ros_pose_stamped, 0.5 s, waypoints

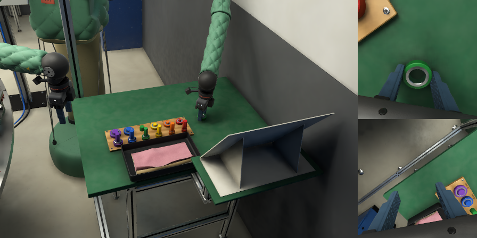R 776 136 1011, 0 0 -100, -99 12 0, 59. L 516 708 798, 0 0 -100, -88 48 0, 43. Base. Camera 1693 437 1771, -76 10 -64, 7 99 7
right_pose: {position: {x: 0.7761, y: 0.1364, z: 1.0113}, orientation: {x: -0.664, y: 0.747, z: 0.001, w: 0.002}}
right_gripper: {position: 0.0593}
left_pose: {position: {x: 0.5156, y: 0.7083, z: 0.7982}, orientation: {x: 0.509, y: -0.861, z: 0.001, w: 0.003}}
left_gripper: {position: 0.0433}
base: {forward: 0.0000, left: 0.0000, turn_left: 0.000}

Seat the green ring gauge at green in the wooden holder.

right_pose: {position: {x: 0.7758, y: 0.1362, z: 1.0117}, orientation: {x: -0.664, y: 0.747, z: 0.001, w: 0.002}}
left_pose: {position: {x: 0.5227, y: 0.6877, z: 0.8455}, orientation: {x: 0.509, y: -0.861, z: 0.001, w: 0.002}}
left_gripper: {position: 0.0333}
